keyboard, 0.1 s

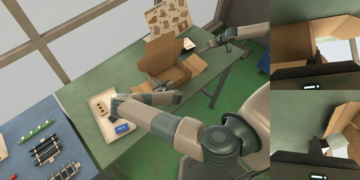R 362 973 995, -52 78 34, -82 -34 -47, 0. L -7 952 754, -46 35 81, -87 0 -50, 2. Base. Camera 1869, -10 81 58, 99 13 0

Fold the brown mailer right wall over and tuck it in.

R> a1 f1 s1 L> x2
